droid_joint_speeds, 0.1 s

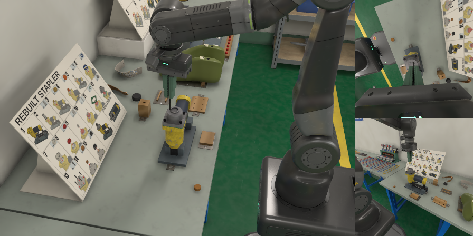R joints -3 14 90 0 76 -77, 458 -47 1052, 0 0 -100, 98 -18 0, 3. Torso joints 403. Base. Camera 261 821 1673, 15 -77 -62, -98 -20 1

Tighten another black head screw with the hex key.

[-0.05, 0.05, 0.01, -0.01, -0.06, -2.00, 1.00, 0.000, 0.000, 0.000, 0.00]
